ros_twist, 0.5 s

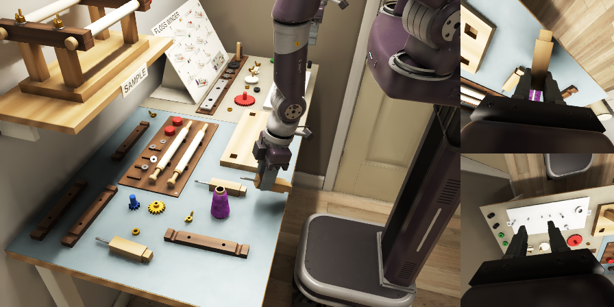R 313 -317 199, -1 -1 -100, -1 100 -1, 42. L 360 339 75, 15 8 -99, -47 88 0, 27. Base. Camera 278 1011 700, 19 -76 -63, -97 -25 1

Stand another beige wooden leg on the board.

right_twist: {linear: {x: 0.000, y: -0.001, z: 0.000}, angular: {x: 0.00, y: 0.00, z: 0.00}}
right_gripper: {position: 0.042}
left_twist: {linear: {x: 0.036, y: -0.098, z: 0.044}, angular: {x: 0.08, y: -0.59, z: -1.20}}
left_gripper: {position: 0.000}
cmd_vel: {linear: {x: 0.000, y: 0.000}, angular: {z: 0.000}}
